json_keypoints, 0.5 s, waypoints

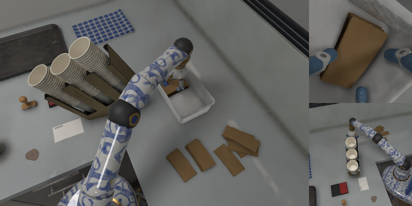R 691 -67 52, 13 12 -98, 67 73 18, 74, tips 0 -45 147, 38 23 147, -38 24 147. Base. Camera 114 -208 831, 48 20 -86, 35 -94 -3
{"arm": {"points": [675.4, -81.4, 170.0, 659.3, -100.7, 43.6, 721.8, -32.6, 60.2], "thumb": [0.0, -44.9, 146.6], "index": [38.3, 23.5, 146.9], "middle": [-38.3, 23.7, 146.7]}, "base": [0.0, 0.0, 0.000]}

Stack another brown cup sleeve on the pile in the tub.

{"arm": {"points": [669.3, -86.1, 204.3, 654.6, -106.5, 77.6, 718.6, -37.5, 95.2], "thumb": [0.0, -45.3, 146.6], "index": [39.8, 23.0, 146.9], "middle": [-39.3, 22.7, 146.7]}}
